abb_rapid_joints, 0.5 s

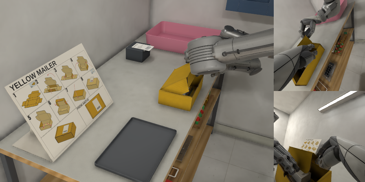R joints 1 29 5 99 107 -53 -44, 571 -263 919, 25 79 -56, 71 25 66, 0, tips 17 42 133, 24 57 134, 7 58 134, -11 56 129. L joints 69 14 -104 112 22 -72 95, 419 -159 875, -6 4 -100, -81 59 7, 40, tips 30 -105 101, 29 -155 104, 4 -166 110, -19 -155 108. Torso joints 823. Base. Camera 354 1014 1512, 31 -80 -52, -93 -37 2
T_ROB_R: MoveAbsJ [1.2,29.3,5.5,98.8,107.5,-53.0,-43.8], vmax, fine, tool0;
T_ROB_R: g_MoveTo 0.0;
T_ROB_R: Set_thumb [17.2,42.1,133.4];
T_ROB_R: Set_index [24.4,57.0,133.5];
T_ROB_R: Set_middle [6.7,57.6,133.8];
T_ROB_R: Set_ring [-11.3,55.7,129.3];
T_ROB_L: MoveAbsJ [69.0,13.8,-104.1,112.2,22.4,-71.9,95.5], vmax, fine, tool0;
T_ROB_L: g_MoveTo 39.6;
T_ROB_L: Set_thumb [30.4,-104.5,100.8];
T_ROB_L: Set_index [28.7,-155.0,104.3];
T_ROB_L: Set_middle [4.3,-165.6,110.3];
T_ROB_L: Set_ring [-18.6,-154.5,107.9];
Set_torso [822.8];
Set_base [0.0,0.0,0.0];

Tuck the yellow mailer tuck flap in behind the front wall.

T_ROB_R: MoveAbsJ [0.8,27.8,6.8,97.4,109.3,-55.0,-49.3], vmax, fine, tool0;
T_ROB_R: g_MoveTo 0.2;
T_ROB_R: Set_thumb [9.1,69.3,121.0];
T_ROB_R: Set_index [22.8,48.5,129.7];
T_ROB_R: Set_middle [6.1,51.0,130.8];
T_ROB_R: Set_ring [-11.3,56.3,129.3];
T_ROB_L: MoveAbsJ [70.5,15.9,-104.7,113.9,23.1,-69.0,93.4], vmax, fine, tool0;
T_ROB_L: g_MoveTo 39.5;
T_ROB_L: Set_thumb [30.7,-104.5,100.9];
T_ROB_L: Set_index [28.5,-154.8,104.5];
T_ROB_L: Set_middle [4.4,-165.6,110.4];
T_ROB_L: Set_ring [-21.8,-156.8,104.2];
Set_torso [824.0];
